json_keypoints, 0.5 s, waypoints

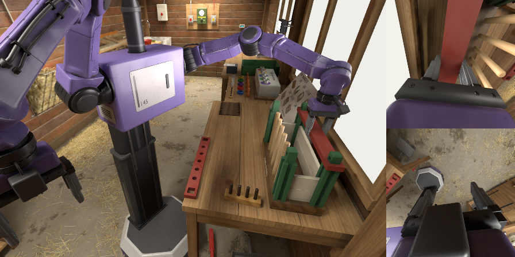R 366 -459 328, 0 0 -100, 0 -100 0, 94. L 644 313 223, 0 0 -100, -88 -48 0, 46. Base. Camera 710 -461 638, -55 64 -53, 76 65 -2
{"right": {"points": [366.1, -459.3, 448.1, 366.2, -402.4, 328.1, 366.3, -516.4, 328.1]}, "left": {"points": [644.1, 313.3, 343.4, 615.3, 297.8, 223.4, 672.9, 329.0, 223.5]}, "base": [0.0, 0.0, 0.000]}

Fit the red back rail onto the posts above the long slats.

{"right": {"points": [366.1, -459.4, 448.0, 366.2, -402.5, 328.0, 366.3, -516.5, 328.0]}, "left": {"points": [644.2, 313.5, 345.1, 608.1, 293.8, 225.1, 680.7, 333.1, 225.2]}}
